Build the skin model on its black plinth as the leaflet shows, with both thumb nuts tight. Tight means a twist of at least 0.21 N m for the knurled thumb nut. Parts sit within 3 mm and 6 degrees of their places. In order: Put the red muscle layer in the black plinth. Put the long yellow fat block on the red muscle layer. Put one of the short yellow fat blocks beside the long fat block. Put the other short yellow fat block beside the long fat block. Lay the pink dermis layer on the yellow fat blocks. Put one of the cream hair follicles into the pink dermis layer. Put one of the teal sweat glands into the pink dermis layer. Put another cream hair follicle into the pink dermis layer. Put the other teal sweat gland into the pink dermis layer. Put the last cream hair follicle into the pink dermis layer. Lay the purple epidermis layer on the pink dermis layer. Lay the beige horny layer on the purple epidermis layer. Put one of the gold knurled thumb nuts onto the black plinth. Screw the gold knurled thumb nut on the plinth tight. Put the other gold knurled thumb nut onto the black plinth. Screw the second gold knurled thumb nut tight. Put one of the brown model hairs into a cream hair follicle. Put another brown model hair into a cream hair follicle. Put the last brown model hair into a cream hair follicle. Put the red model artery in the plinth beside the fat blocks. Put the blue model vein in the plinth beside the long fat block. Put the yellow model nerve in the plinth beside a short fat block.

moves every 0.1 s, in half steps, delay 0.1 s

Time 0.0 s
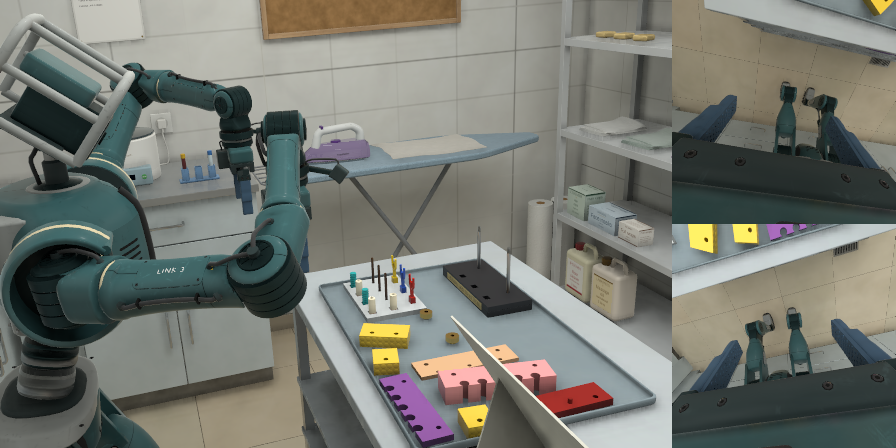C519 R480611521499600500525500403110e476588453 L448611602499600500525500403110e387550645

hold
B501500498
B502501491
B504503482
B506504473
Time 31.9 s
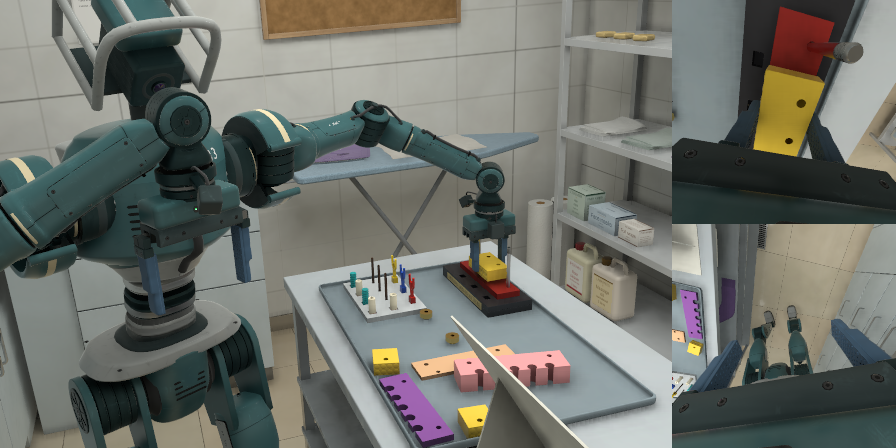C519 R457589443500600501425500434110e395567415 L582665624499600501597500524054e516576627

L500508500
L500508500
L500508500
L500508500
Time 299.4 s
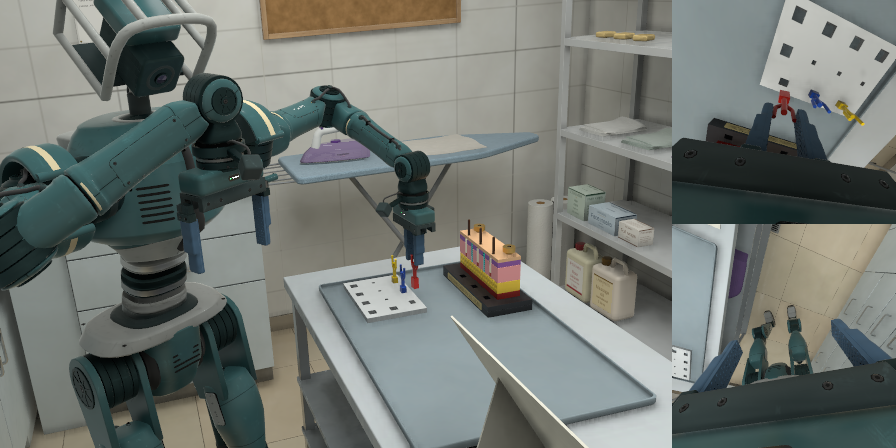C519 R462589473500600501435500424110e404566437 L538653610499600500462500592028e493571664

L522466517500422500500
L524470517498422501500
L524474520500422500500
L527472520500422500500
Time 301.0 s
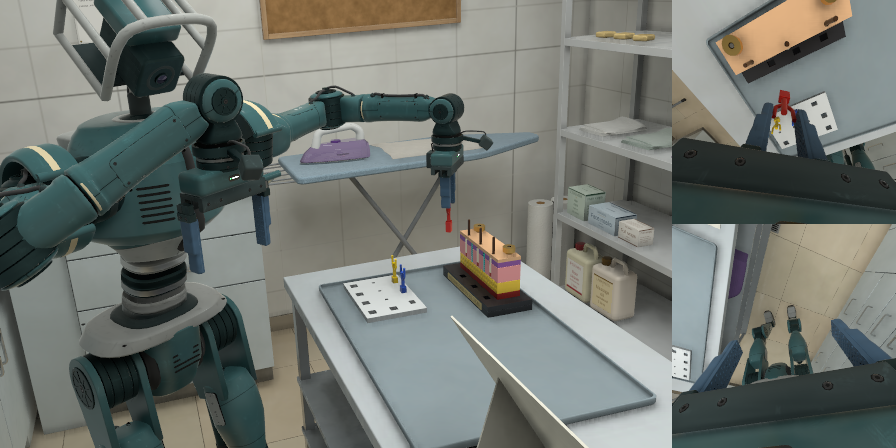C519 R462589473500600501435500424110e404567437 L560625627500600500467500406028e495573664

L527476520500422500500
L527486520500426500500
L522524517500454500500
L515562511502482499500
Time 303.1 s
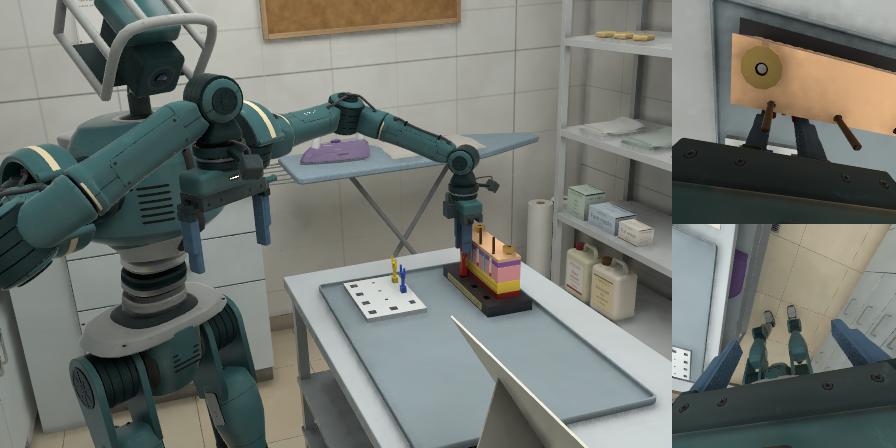C519 R462589473500600501435500424110e404566437 L569657632499600501524501403028e504575658

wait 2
L502500499
hold
L499502498
L500504500
L500506500
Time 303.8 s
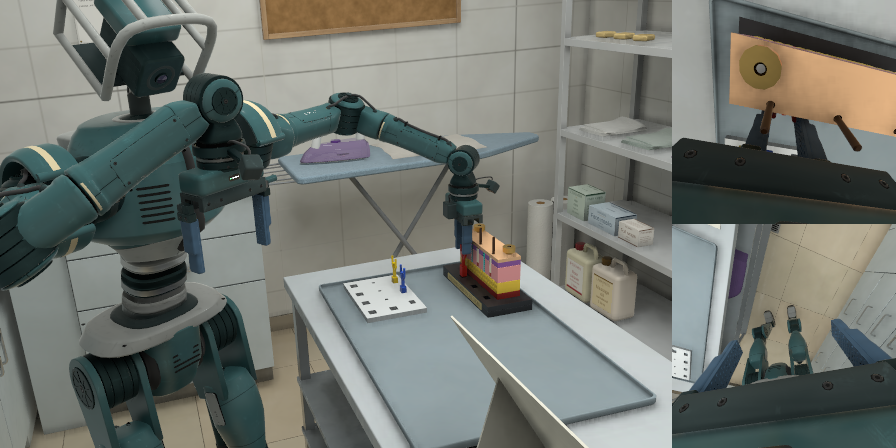C519 R462589473500600501435500424110e404566437 L569657632499600501524501403028e504575657

L500506500
L500508500
L500510500
L500514500
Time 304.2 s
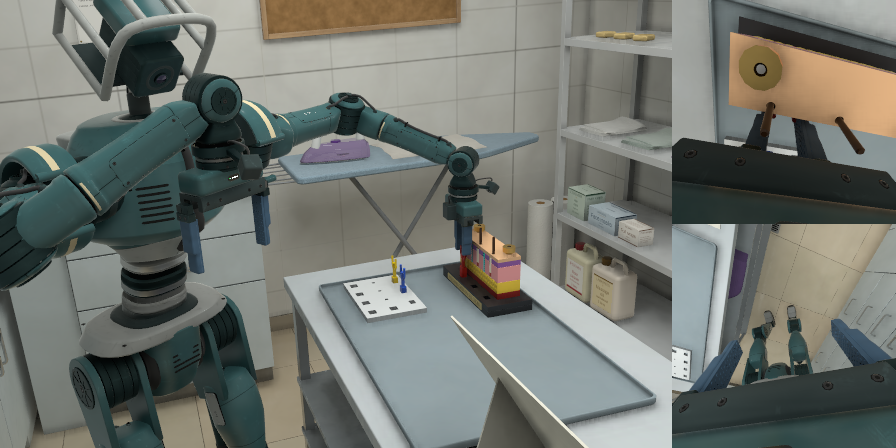C519 R462589473500600501435500424110e404566437 L569658632499600501524501403028e504575657

L500518500
L503498500
hold
hold
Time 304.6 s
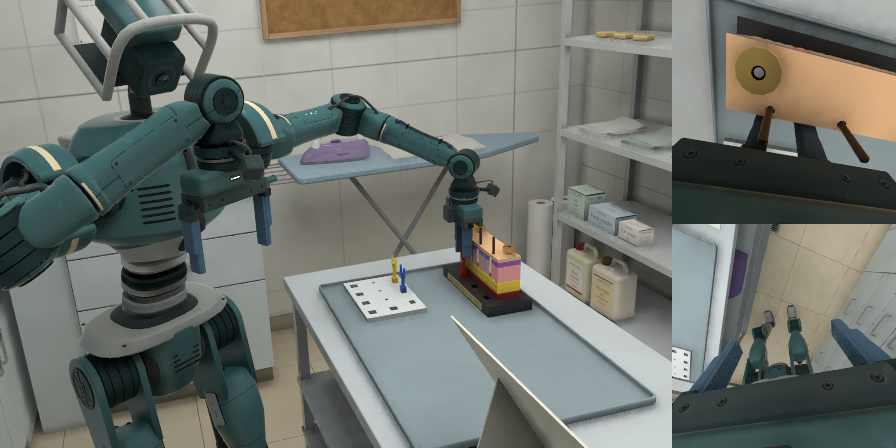C519 R462589473500600501435500424110e404567437 L569658632499600501524501403028e505576657

hold
hold
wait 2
L499502498
L499504498
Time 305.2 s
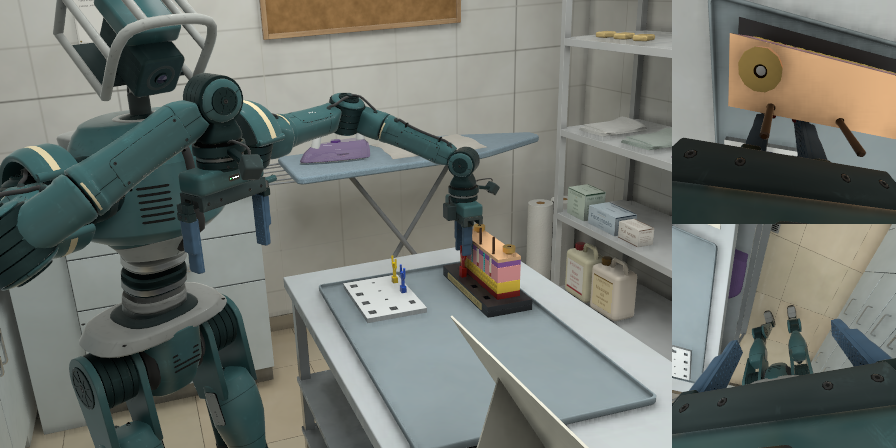C519 R462589473500600501435500424110e404566438 L569658632499600501524501403028e504575657

L500504500
L500504500
L500506500
L500508500
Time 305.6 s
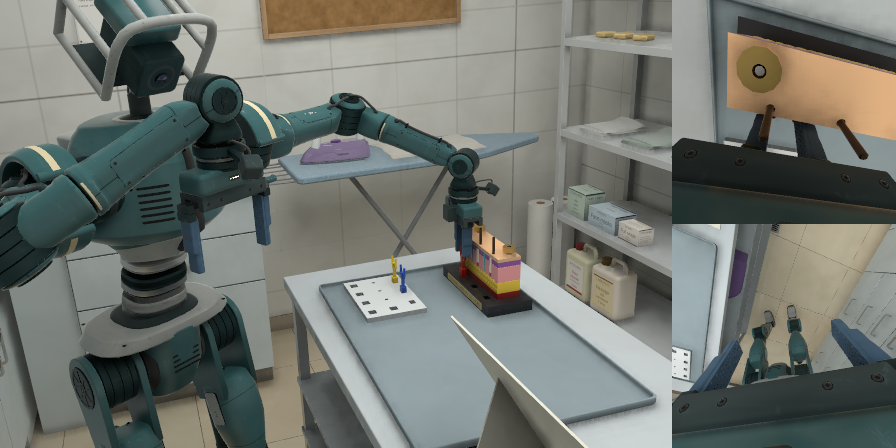C519 R462589473500600501435500424110e404566438 L569659632499600501524501403028e505575657

L500510500
L500510500
hold
hold
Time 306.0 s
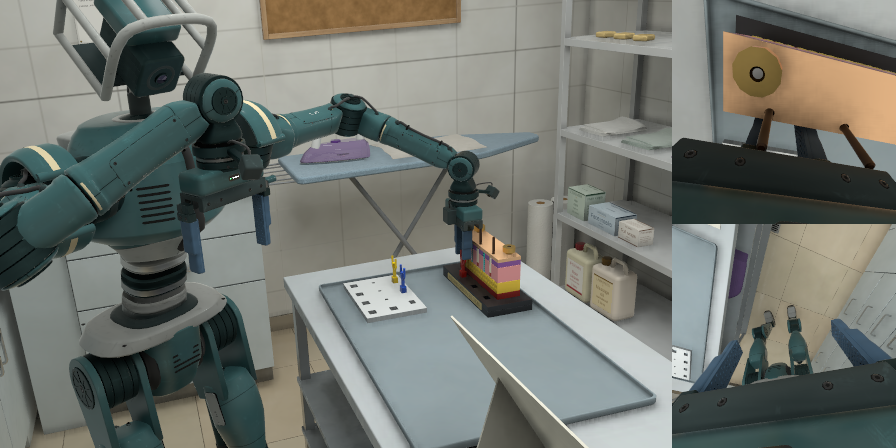C519 R462589473500600501435500424110e404566437 L569660632499600501524501403028e505576657

L500502500
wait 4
L500500500
hold
hold
hold
L500500500500500500514
hold
hold
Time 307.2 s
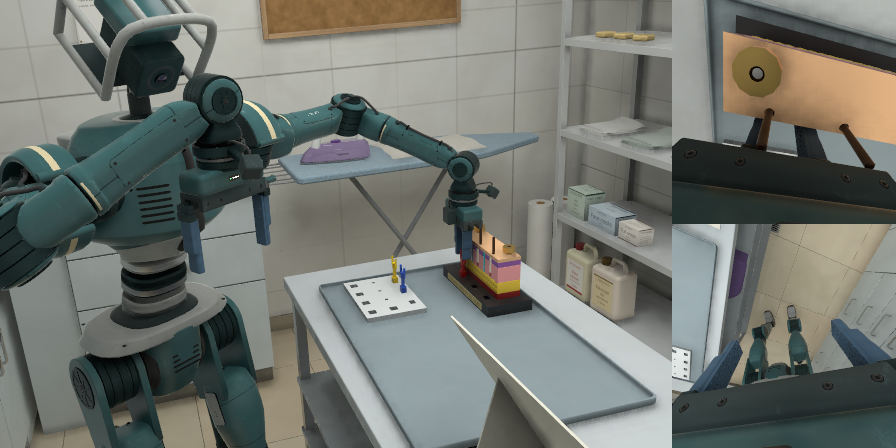C519 R462589473500600501435500424110e404566438 L569660632499600501524501403029e505576657

hold
L500494500
L497476500
L494454499
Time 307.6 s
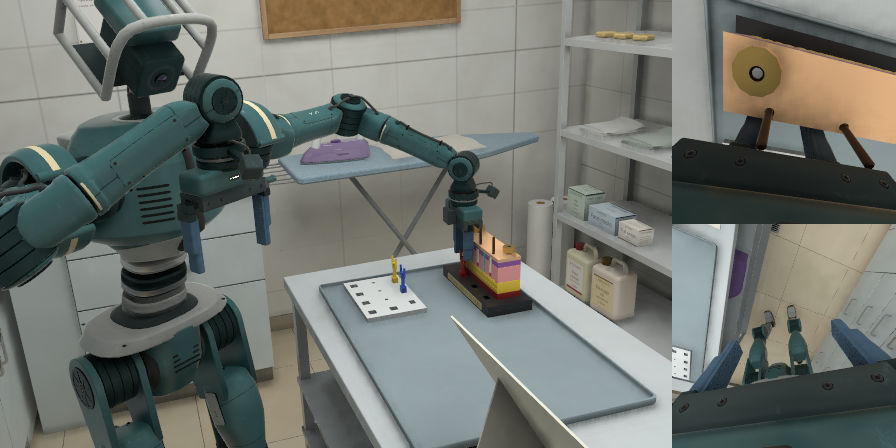C519 R462589473500600501435500424110e404566438 L569660632499600501524501403042e505576657

L493432497
L493420497
L492416499
L492422499498506501500
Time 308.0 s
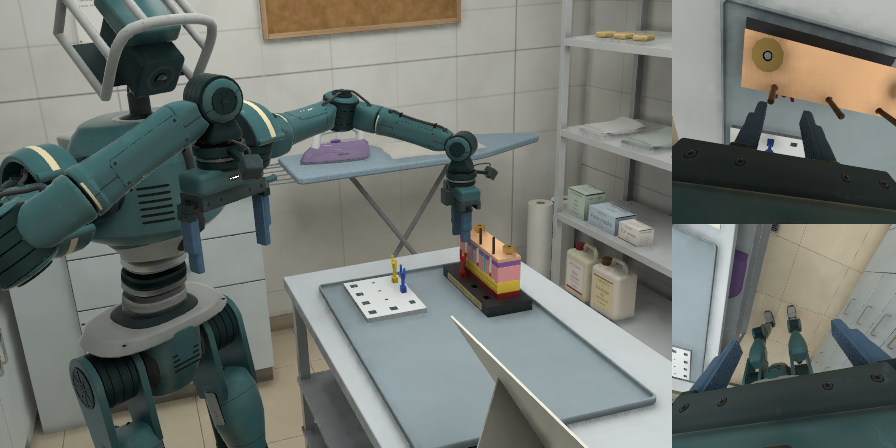C519 R462589473500600501435500424110e404566438 L568648632499600501524501403042e501573660

L486442498498524501500
L481468494500544500503
L481490494500560500500
L482504496500570500500
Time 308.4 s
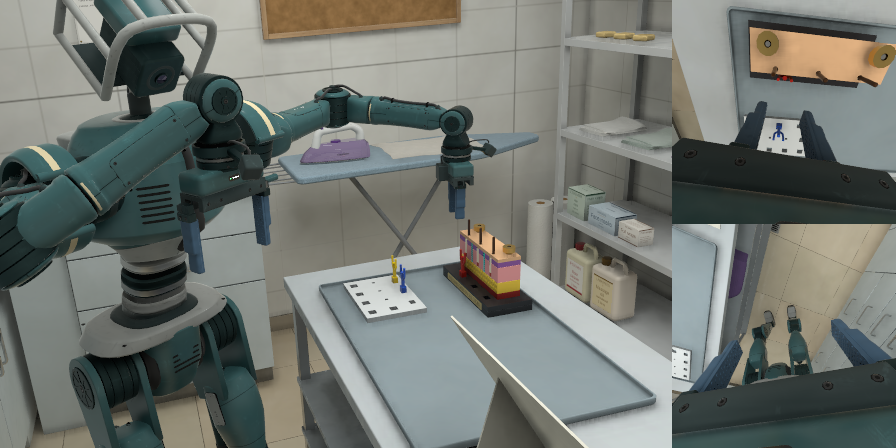C519 R462589473500600501435500424110e404566438 L565633631499600500506500400042e497572662

L479512495500574500500
L477514495500576500500e481500511
L473518492500576500500e481500511
L471522494499574498500e484498509
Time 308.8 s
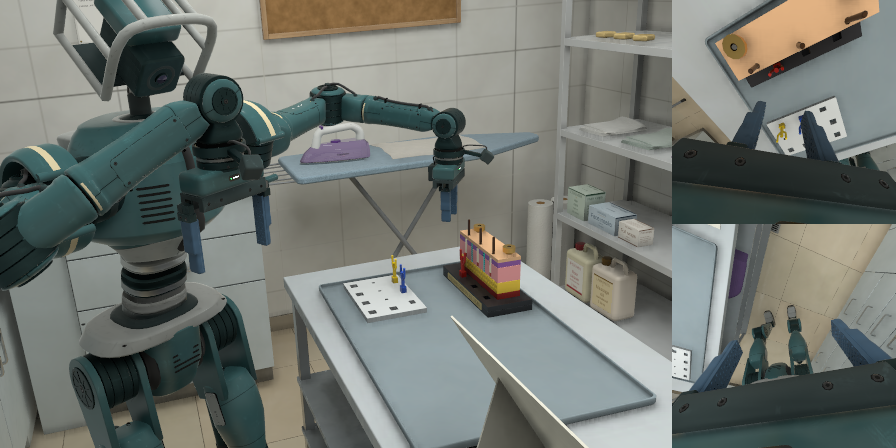C519 R462589473500600501435500424110e404567438 L560635630499600501453500412045e494571664

L471524494500574500500e484498509
L470522492500576500500
L470522492500576500500
L470524492500574500500
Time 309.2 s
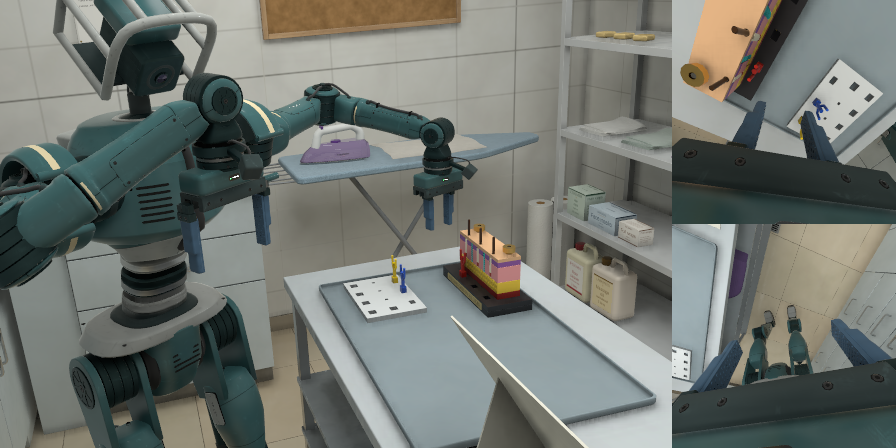C519 R462589473500600501435500424110e404566437 L554640628500600501413500451045e490570666

L470522492500574500500
L468522493500576500500
L470524492500576500500
L470524492500574500500e491502504
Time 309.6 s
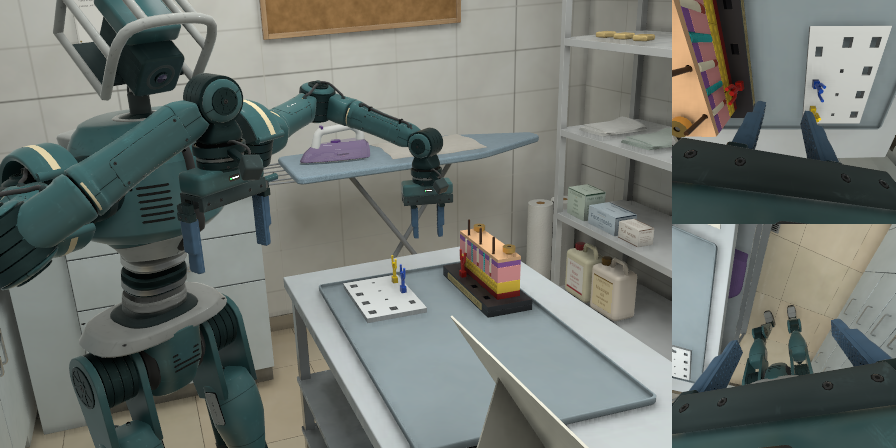C519 R462589473500600501435500424110e404566437 L547645627500600500400500505045e487569667

L470524492500574500500e489504505
L470522492500574500500
L471522494500574500500
L471522494500574500500
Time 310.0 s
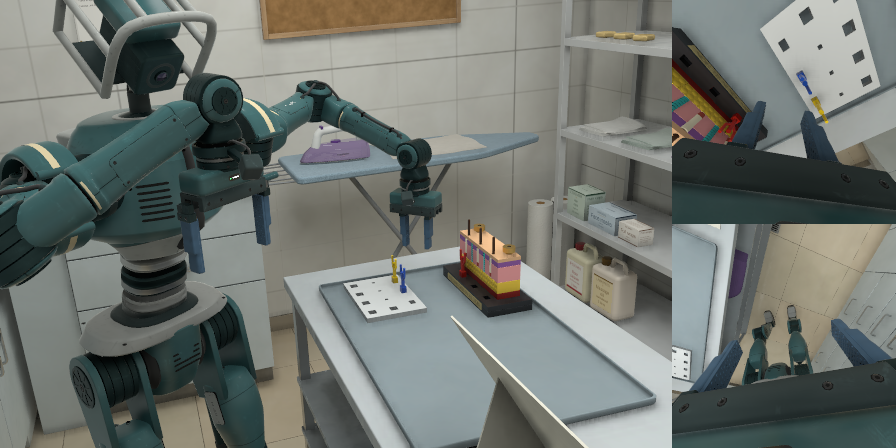C519 R462589473500600501435500424110e404566437 L540650625500600500418500558045e485568668

L471522494501572502500
L473520492501568502500
L478516493500552500500e494502502
L485510496500534500500
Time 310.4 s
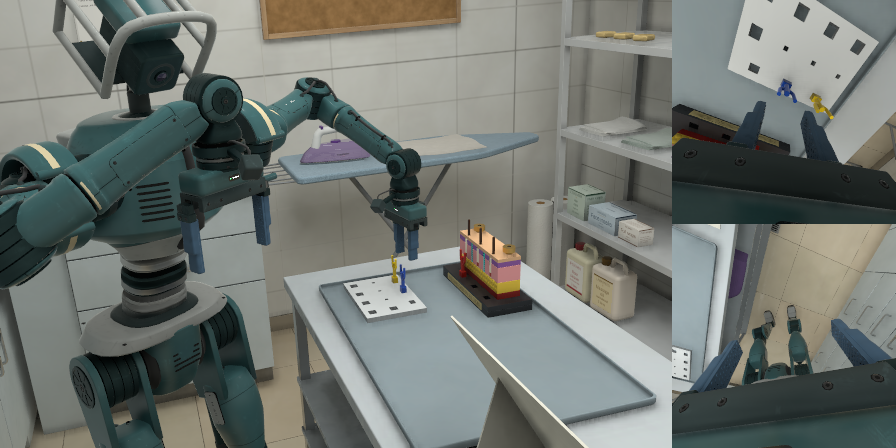C519 R462589473500600501435500424110e404566437 L534655624499600501460499592045e484567668

L493504500500516500500
L498500501500504500500
L500500500
hold
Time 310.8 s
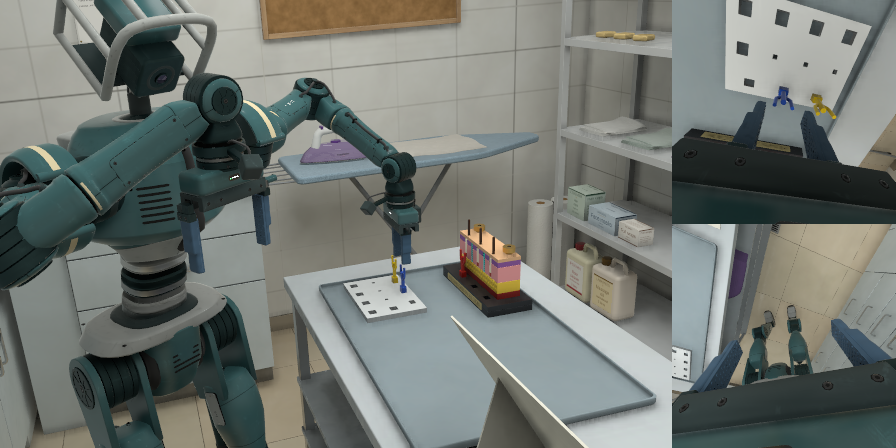C519 R462589473500600501435500424110e404566438 L532656623500600501475499597045e483567669

L500504500
L500518500
L502532499498500501500
L502534499
L502528499
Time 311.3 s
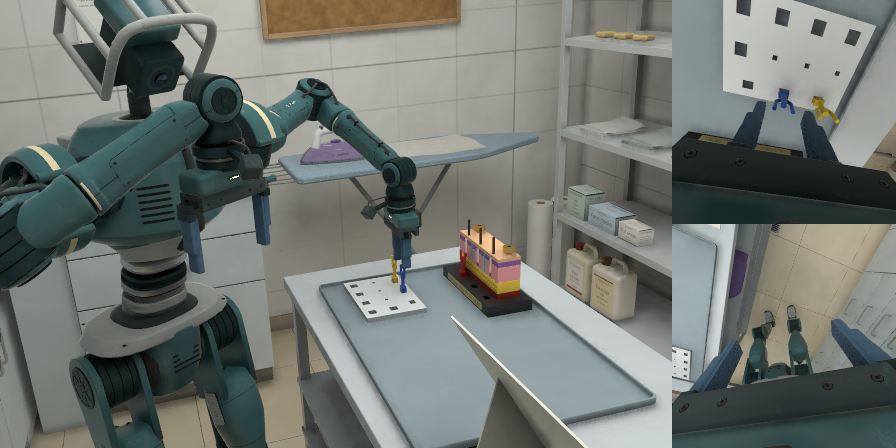C519 R462589473500600501435500424110e404566437 L532660623499600500475499597045e485567668

L500514500
hold
L498500501500500500476
hold
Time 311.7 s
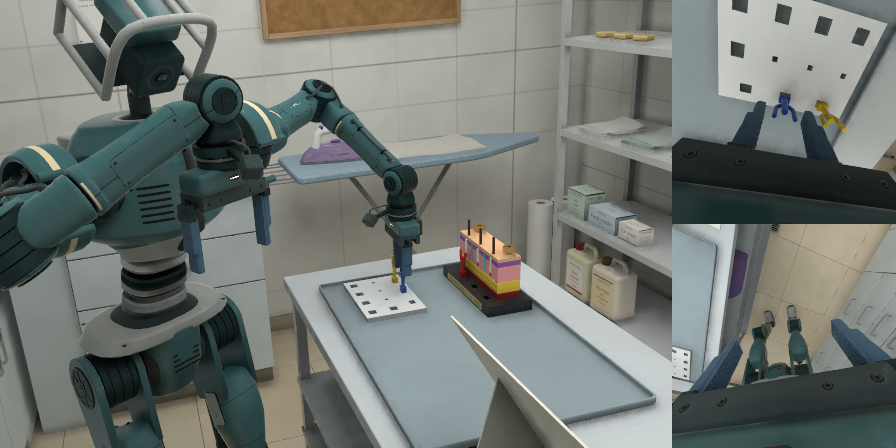C519 R462589473500600501435500424110e404566437 L532663623499600500475500597045e487568667

L500500500
hold
hold
hold
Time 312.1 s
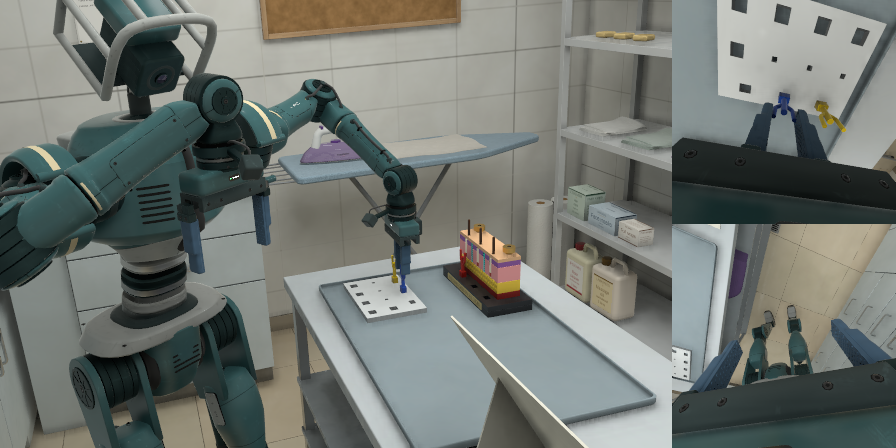C519 R462589473500600501435500424110e404566437 L532663623499600500475500597028e487568667

L500500500500500500492
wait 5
L503476500
L507452500500496500500
L515446497500478500500
L521448495500458500500
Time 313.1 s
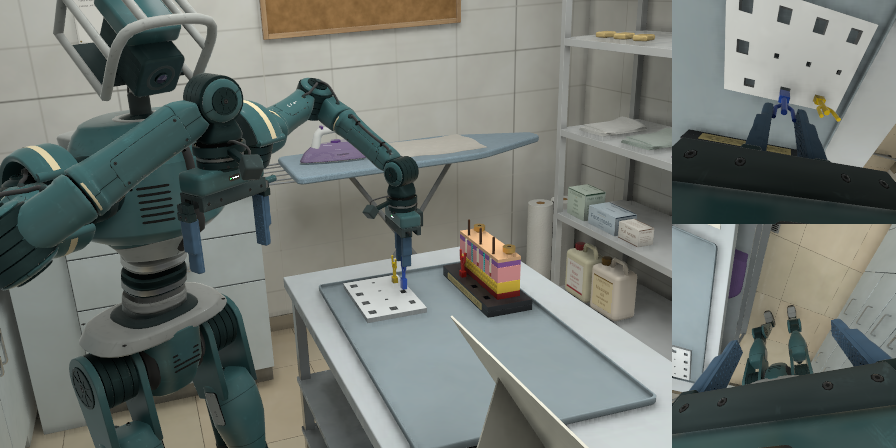C519 R462589473500600501435500424110e404566437 L533657623499600500472500596028e485567668

L528458495500440500500e501512502
L529468496500426500500
L531474495500422500500
L533476494500422500500
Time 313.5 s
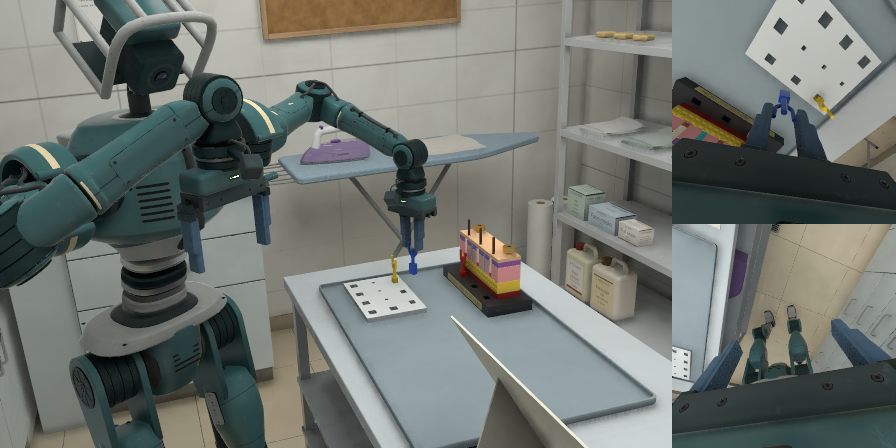C519 R462589473500600501435500424110e404566437 L539648622499600500431500572028e485568668

L533476494500422500500
L533476494500422500500
L533476494500420500500
L533476494500420500500e520514491
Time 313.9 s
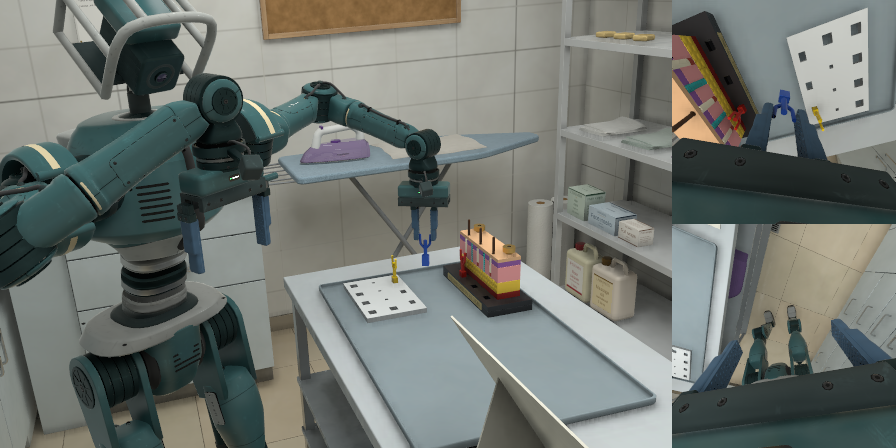C519 R462589473500600501435500424110e404566437 L546643621500600500402500521028e489569667

L533476494500420500500
L535476494500420500500
L534478496500422500500
L533476494500422500500
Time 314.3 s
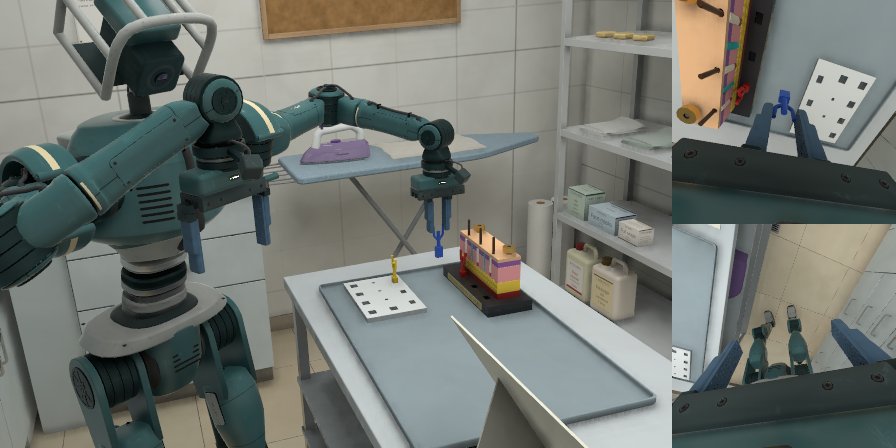C519 R462589473500600501435500424110e404566437 L553638620500600500405500469028e494571664

L533476494500420500500
L533476494500422500500
L533478494500422500500
L534476496500422500500
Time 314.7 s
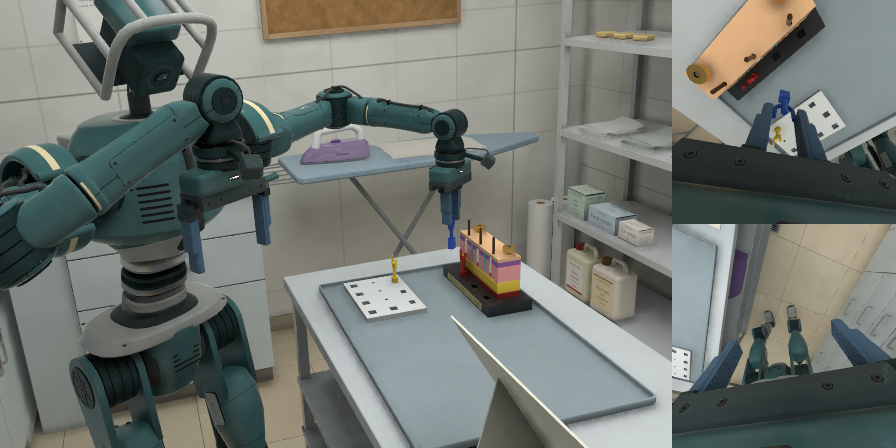C519 R462589473500600501435500424110e404566437 L561632618500600500444500417028e499572661

L534476496500420500500
L534480493500422500500
L531492492501428502500
L527510496501436502500
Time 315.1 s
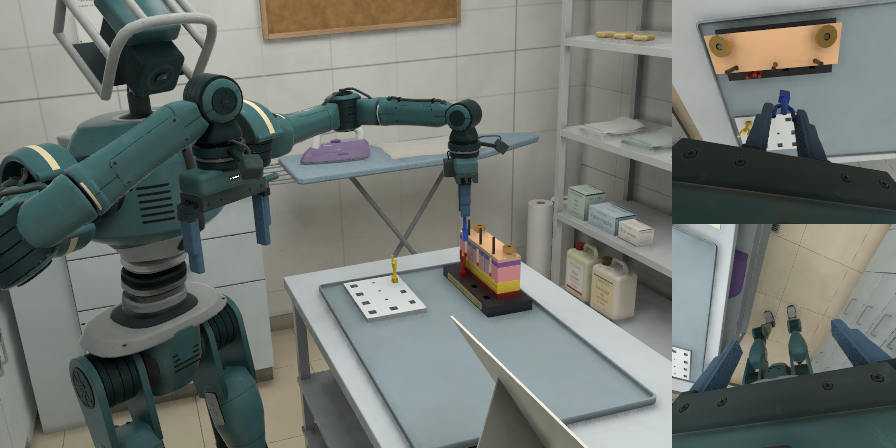C519 R462589473500600501435500424110e404566437 L568628617500600500500500400028e504574657

L516546498500460500500
L507576500
L501590502
L500588500
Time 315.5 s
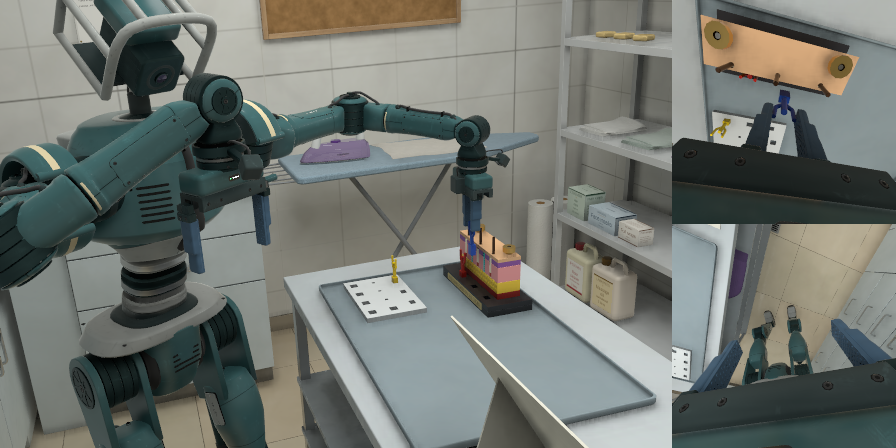C519 R462589473500600501435500424110e404566437 L571639617499600500524501403028e507575655

L499574498
L499552498
L500528500
hold
